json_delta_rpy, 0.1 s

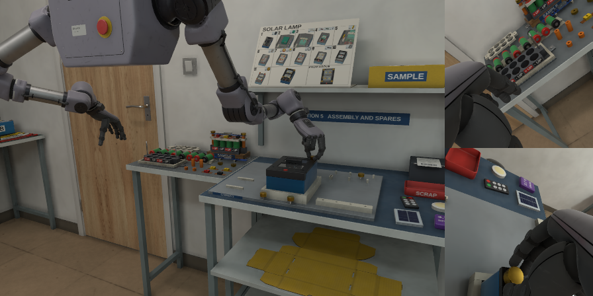R 523 -391 127, 1 1 -100, -42 -91 -1, 18, tips 15 31 124, 22 65 125, 5 63 125, -12 43 56, -28 40 51. L 274 360 178, 0 0 -100, -100 0 0, 96, tips 15 12 123, 26 -105 124, 5 -106 125, -16 -106 122, -40 -102 103. Base. Camera -676 -678 451, 85 47 -23, 48 -88 -3

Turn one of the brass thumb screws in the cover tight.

{"right": {"position": {"x": -1.2, "y": 0.4, "z": 0.5}, "rotation": {"roll": 0.3, "pitch": 0.2, "yaw": 11.1}, "grip": 0.27, "thumb": {"thumb_x": 0.0, "thumb_y": -1.4, "thumb_z": 0.1}, "middle": {"middle_x": 0.0, "middle_y": 1.0, "middle_z": -0.3}}}
